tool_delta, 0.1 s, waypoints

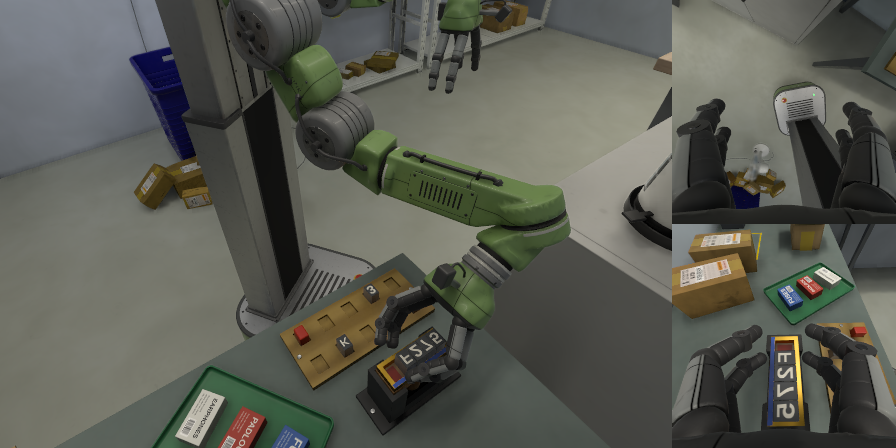R 70 508 262, -67 60 -44, -55 0 84, 47, tips 18 -31 146, 18 32 146, -18 30 146, -18 -30 146. L 240 367 835, 2 100 -8, -57 -6 -82, 126, tips 18 74 147, 18 -74 147, -18 -74 147, -18 74 147. Base. Camera 1416, -3 69 72, 100 5 0

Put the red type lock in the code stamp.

R500500500501500501499t500500500i500500500m500501500r500499500 L500500500500500500500 B500500501
